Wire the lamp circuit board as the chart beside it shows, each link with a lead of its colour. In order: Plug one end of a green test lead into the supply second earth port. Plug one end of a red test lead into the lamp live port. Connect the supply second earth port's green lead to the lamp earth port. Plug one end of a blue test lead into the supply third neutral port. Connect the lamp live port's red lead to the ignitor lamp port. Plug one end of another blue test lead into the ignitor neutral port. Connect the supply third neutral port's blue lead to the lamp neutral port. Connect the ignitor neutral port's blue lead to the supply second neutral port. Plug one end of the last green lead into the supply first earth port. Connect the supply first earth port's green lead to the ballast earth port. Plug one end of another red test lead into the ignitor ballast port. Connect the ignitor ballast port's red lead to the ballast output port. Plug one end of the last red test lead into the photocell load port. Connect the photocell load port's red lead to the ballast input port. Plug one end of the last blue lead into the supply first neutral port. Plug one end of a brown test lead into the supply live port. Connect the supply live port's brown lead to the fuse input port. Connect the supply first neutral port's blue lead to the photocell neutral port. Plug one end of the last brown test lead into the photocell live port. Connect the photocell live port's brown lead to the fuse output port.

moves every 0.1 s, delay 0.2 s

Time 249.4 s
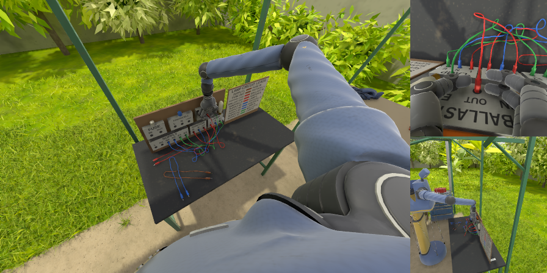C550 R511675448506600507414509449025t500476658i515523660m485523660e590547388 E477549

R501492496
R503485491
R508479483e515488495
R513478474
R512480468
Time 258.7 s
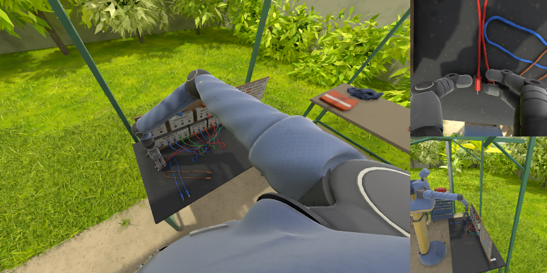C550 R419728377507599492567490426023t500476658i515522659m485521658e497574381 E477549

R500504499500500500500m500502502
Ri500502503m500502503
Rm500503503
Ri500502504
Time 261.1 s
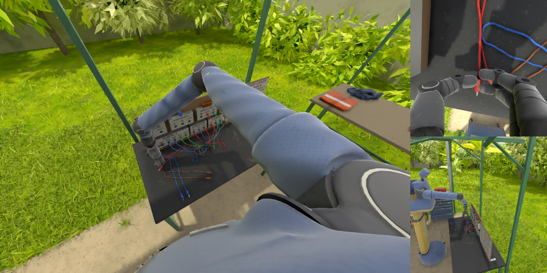C550 R420715375500600500567500425002t500486659i515509660m485512661e506563385 E477549

R526460507499518500500e533476512
R536464518499526499500
R543466524499533500500
R547469527499536500500
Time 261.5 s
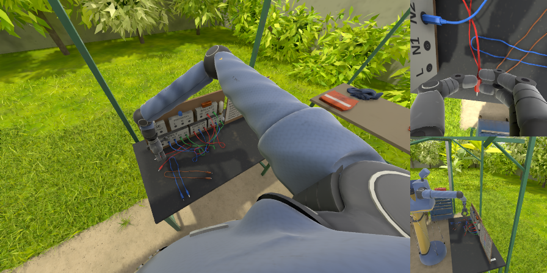C550 R431698378499600500547501412002t500486659i515509660m485512661e521552390 E477549

R549471528499538500500
R549471529499538500500e559490505
R549472528500538500500
R549472528500538499500
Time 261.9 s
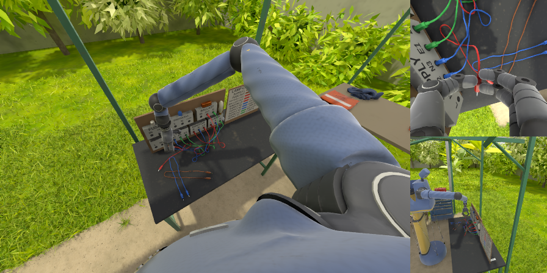C550 R451686390498600500495500400002t500486659i515509660m485512661e547549393 E477549

R548473527500538499500
R545473527500536500500e550491495
R543475525500533500500e545491494
R536478523500529500500e536494494
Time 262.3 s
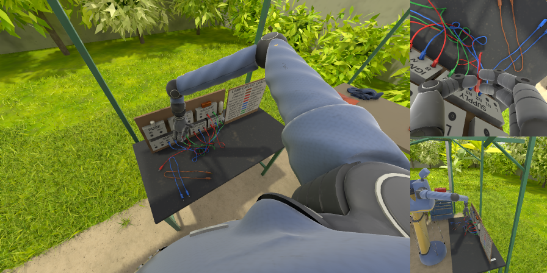C550 R471675401498600501444500417002t500486659i515509660m485512661e570545392 E477549

R529482522500525499500
R520491521500520499500
R510496521500514500500
R500504521500507500500
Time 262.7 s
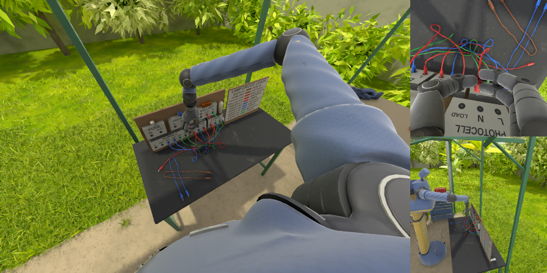C550 R484668411498600502418500443002t500486659i515509660m485512661e582543389 E477549

R492510521
R489513518501500499500
R490512514
R493508508501500500500e489504502
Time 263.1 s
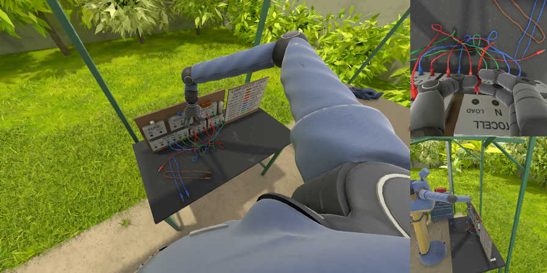C550 R482672420499600502414500449002t500486659i515509660m485512661e579546390 E477549

R497503504
R499500501
hold
hold
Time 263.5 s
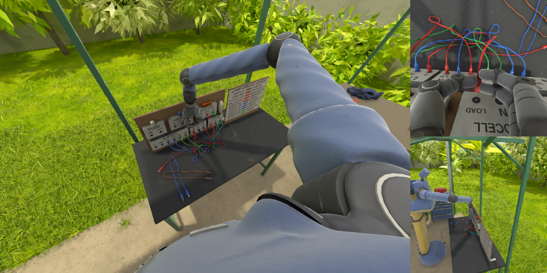C550 R481674423499600502414500449002t500486659i515509660m485512661e576546391 E477549

hold
hold
hold
hold
hold
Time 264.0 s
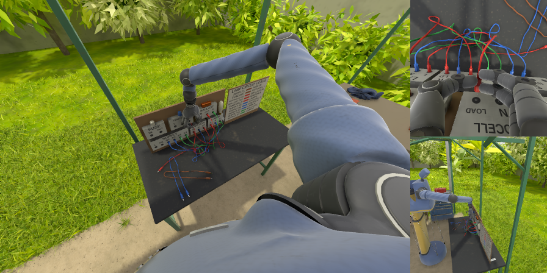C550 R481675423499600502414500449002t500486659i515509660m485512661e576546391 E477549

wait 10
R498499500500501500500
R497499502
R496499504500502500500
R496499504
R496498504
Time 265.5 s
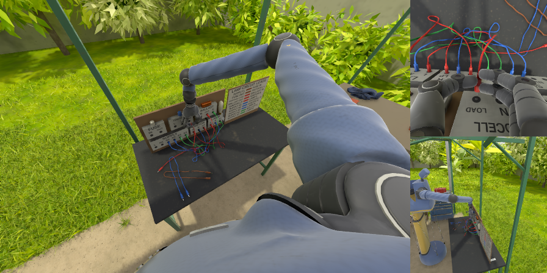C550 R480675424499600502413500450002t500486659i515509660m485512661e575547391 E477549

R497498504
R497497504
R497497504
hold
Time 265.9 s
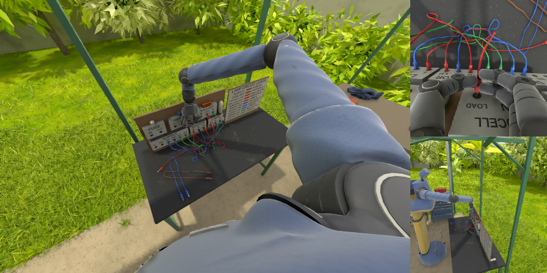C550 R479675426499600502413500451002t500486659i515509660m485512661e574547391 E477549

hold
hold
hold
R497496503
R495496506
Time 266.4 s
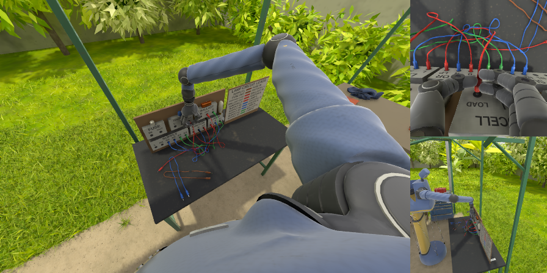C550 R479675427499600502413500451002t500486659i515509660m485512661e573547391 E477549

R493496507
R493496507
R494496507
R496496504
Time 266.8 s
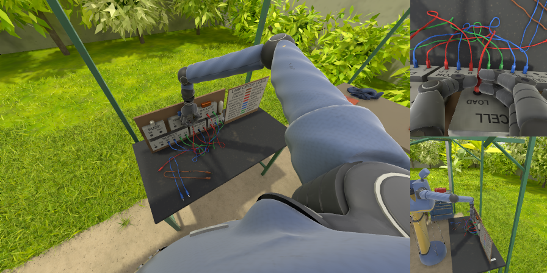C550 R477675429499600502413500451002t500486659i515509660m485512661e571547392 E477549

R498497501
R499498499
R499498498
hold
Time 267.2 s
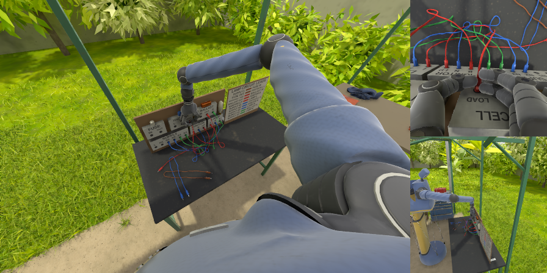C550 R477675430499600502413500451002t500486659i515509660m485512661e571547392 E477549

hold
Rt500519487i500485491m500483490
R499498498t500508493i500496495m500494494
Rt500495499i500509499m500506498
Rt500489501i500513500m500511499
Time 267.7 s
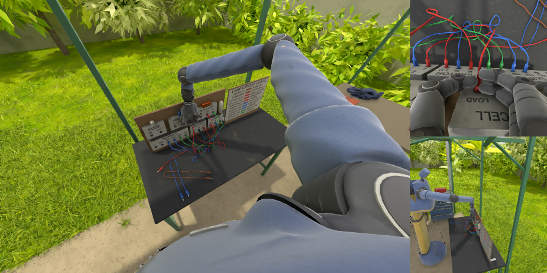C550 R477675429499600502413500451002t500486659i515509660m485512661e571547392 E477549

Rt500488502i500515501m500512500
R500498498t500492501i500508501m500508501
Rt500498500m500502501
hold
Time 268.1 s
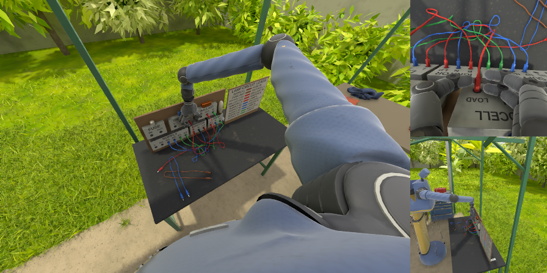C550 R477675429499600502413500451025t500475659i515523660m485523660e572547392 E477549

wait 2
R501492496
R504485491
R509479483
R513479475e519488496
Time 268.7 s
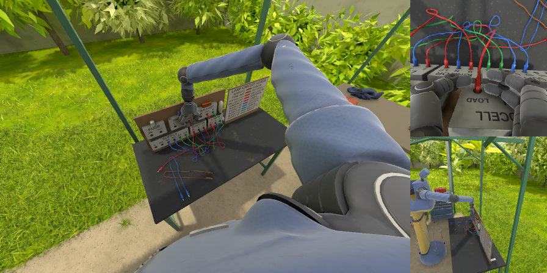C550 R478673428499600502413500451025t500476659i515523660m485522660e574546391 E477549

R513481469500498500500
R508485466500495499500
R495490464499487499500
R481493464499479499500
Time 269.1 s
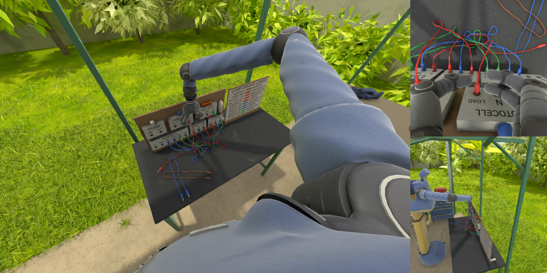C550 R483665418498600503414500449025t500476659i515523660m485522660e581541389 E477549

R467495464499472499500e473493504
R459497464499468499500e463492505
R458499466499467499500
R463501469499470500500
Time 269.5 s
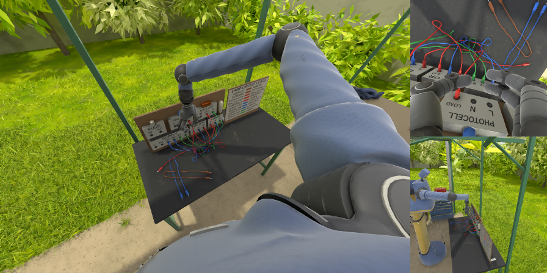C550 R473662404498600502435501424025t500476659i515523660m485522660e571537391 E477549

R468505473500474500500
R473508477500478500500
R474516479500480500500e471508502
R473524478500479500500e466511501
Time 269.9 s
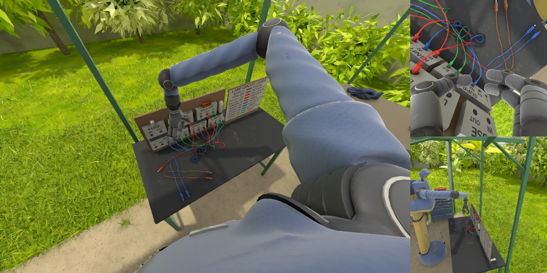C550 R459664393499600501471501404025t500476659i515523660m485522660e558537392 E477549

R469533476500477500500
R465540473500474500500
R464543472500472500500
R464542471500471500500e453525495
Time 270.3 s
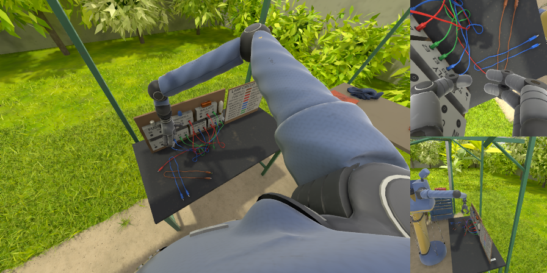C550 R447676384499600500503500400025t500476659i515523660m485522660e540544393 E477549

R465543471501472500500e451524493
R466543472501473501500e452524490
R470542475501473501500
R477538481500475501500
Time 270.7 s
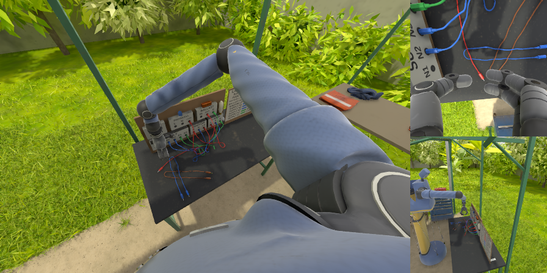C550 R432695373500600500543499410025t500476659i515523660m485522660e520554389 E477549

R484535487500477500500
R490531492501481500500
R495525495501485501500
R498518496501489501500
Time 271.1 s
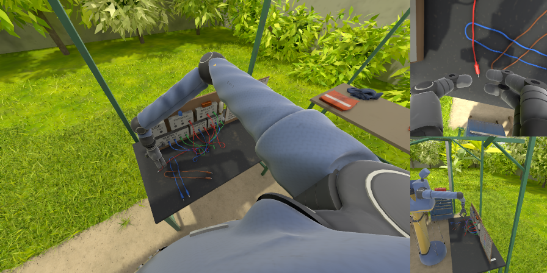C550 R424712366501600499571499430025t500476659i515523660m485522660e507562385 E477549

R500511499501493501500
R499506499500496500500e501511499
R500502499500498500500e503511500
hold
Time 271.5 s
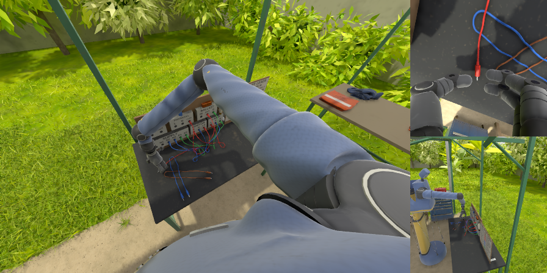C550 R423719366500600500581500441025t500476659i515523660m485522660e506566385 E477549

hold
hold
hold
R502505502
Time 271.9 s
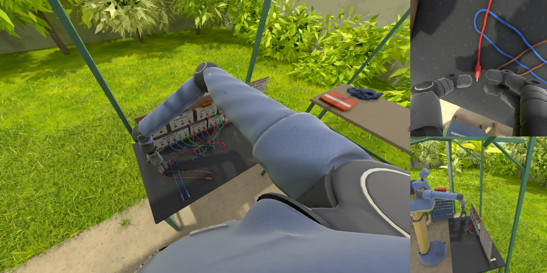C550 R423720366500600500581500442025t500476659i515523660m485522660e506568385 E477549

R504511506
R505516507
R503516507e508519500
R502516503e508525499
R501513500e508522499
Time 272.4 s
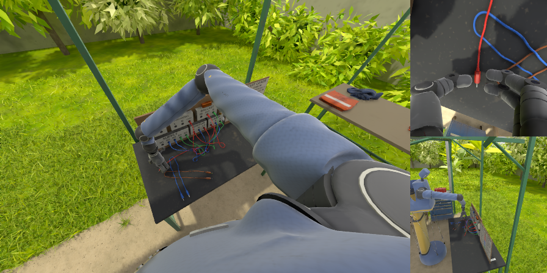C550 R424725368500600500581500442025t500476659i515523660m485522660e508573385 E477549

R500506499e504513499
R500502498
hold
R499500498500501500500
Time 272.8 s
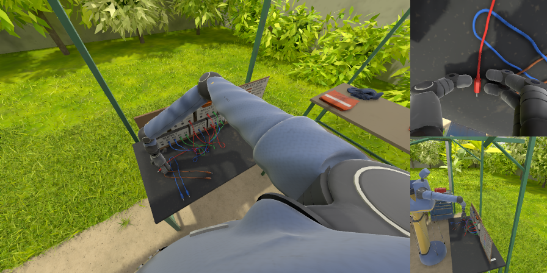C550 R425729369500600500581500442024t500476659i515523660m485522660e510578384 E477549

hold
R500500499m500501500
Rt500505500i500496500m500496500
R500498499t500506500m500495500
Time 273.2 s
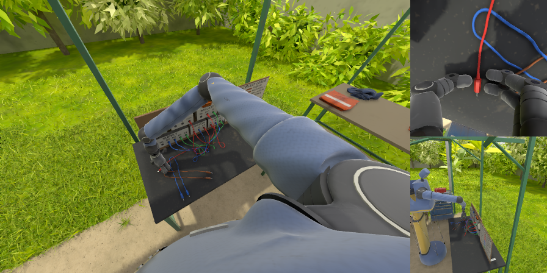C550 R425729369500600500581500441024t500476659i515523660m485522660e510578384 E477549

R500496499t500505500i500496500
Rt500503500i500495500m500495500
Rt500503500m500495500
Ri500496500m500495500
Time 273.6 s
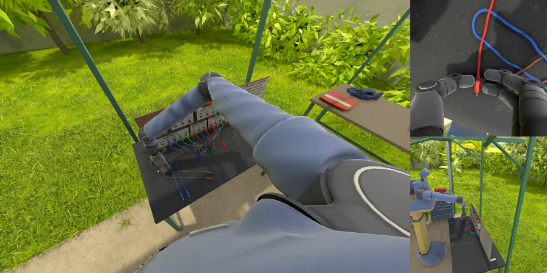C550 R425728369500600500581500441014t500482659i515519660m485517660e510578385 E477549

Rt500503500i500495500m500495500
Rt500504500m500495500
Rt500504500i500495500m500495500
Rt500499500i500495501m500501500
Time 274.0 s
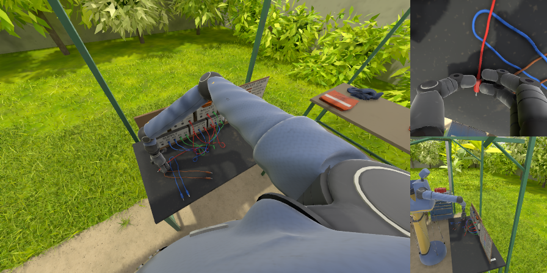C550 R425728369500600500581500441005t500485659i515513660m485512660e510578385 E477549

Ri500495500
R500498499t500501499i500500499m500499499
R500491499t500505497i500499498m500496498
R499483499t500505498
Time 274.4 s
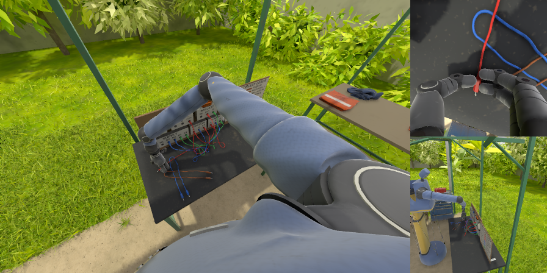C550 R425728369500600500581500441004t500484659i515509660m485512660e510577385 E477549

R499472499500505500500i500498499m500495498
R500463499500511500500t500505498
R504454500500518500500i500497499e517476508
R509448504501523501500t500505497i500497498m500494497
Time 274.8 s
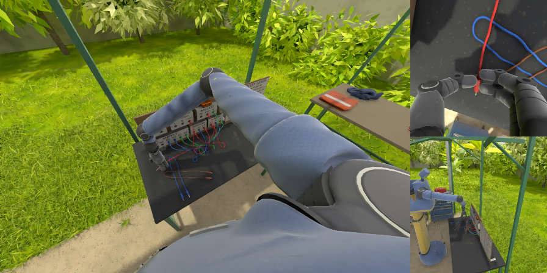C550 R425718369500600500576500435003t500485659i515510660m485512661e513572386 E477549

R519445511501526501500
R529447518500526500500t500506496i500496498m500493497
R536448523500526500500
R539451525500524500500t500507496i500495498
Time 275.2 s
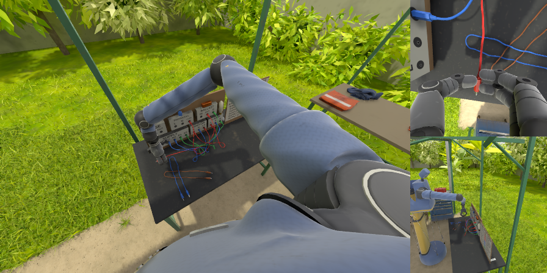C550 R432696374498600502549503413003t500486659i515510660m485512661e528560391 E477549

R540452526500523500500t500508495i500495497m500492496
R539454525500523500500e547471503
R541456526501524499500t500509495i500494497m500491496
R544460528501526499500
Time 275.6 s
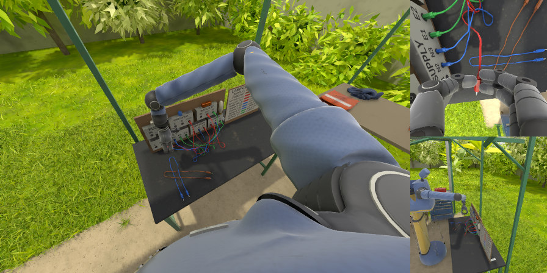C550 R448677384497600503517504402003t500486659i515510660m485512661e548550393 E477549

R549472530501528499500
R553479534501531500500t500511494i500493496m500490495e552487494
R556490536501532499500e544482493
R555496536501532499500t500512493i500492495m500489494e543485492
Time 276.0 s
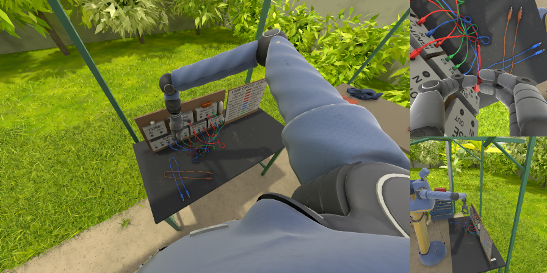C550 R469664397499600506477505403002t500486659i515510660m485512661e570542392 E477549

R554497536501532499500e542495492
R553501533501531499500t500513492i500491495m500488493e540506492
R548499532502528499500e534506492
R543500530502525499500e526506493
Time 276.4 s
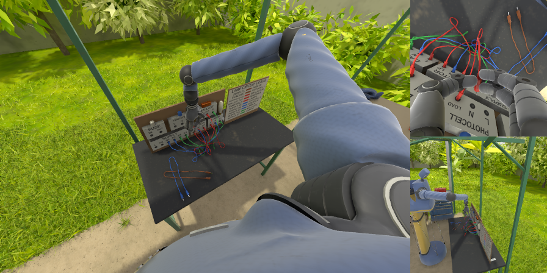C550 R492664412502600506436506423002t500486659i515510660m485512661e587539388 E477549

R532504528501521499500t500514491i500490494m500486493e515509496
R519507527501516499500e506507499
R505513524501509499500t500515490i500489493m500486492
R494516522501503499500
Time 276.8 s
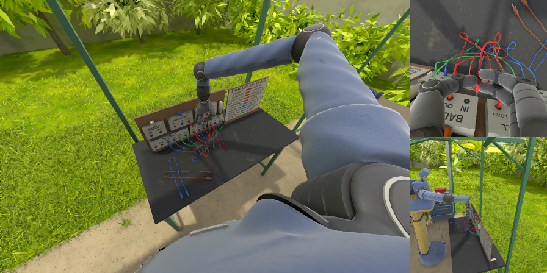C550 R506666424505600506416508447002t500486659i515510660m485512661e595540386 E477549

R489518520
R490515516t500516489i500488493m500485491
R494510509
R496505504501500500500t500517489i500487493m500484491
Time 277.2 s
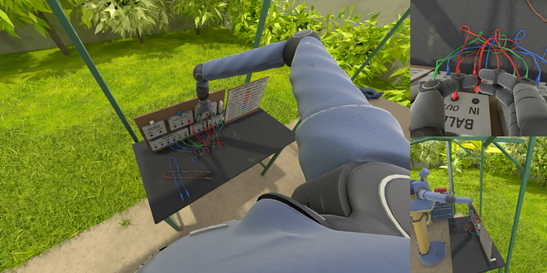C550 R504673433506600506414508449002t500486659i515510660m485512661e589545388 E477549

hold
R499499499t500518488i500486492m500483490
hold
Rt500519487i500485491m500482490
